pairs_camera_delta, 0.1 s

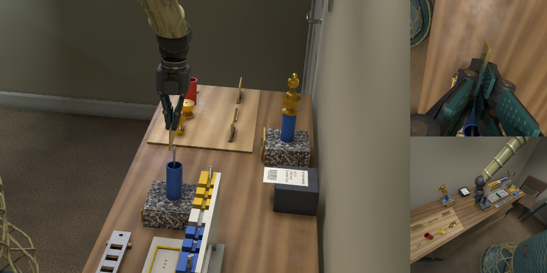R -83 -41 1655, -4 88 48, 99 9 -9, 3. Camera 940, 4 -88 -47

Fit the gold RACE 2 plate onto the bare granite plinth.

position x=-22 y=+26 z=-41 rotation rx=-0.4 ry=-0.1 rz=+0.1 grip=-3
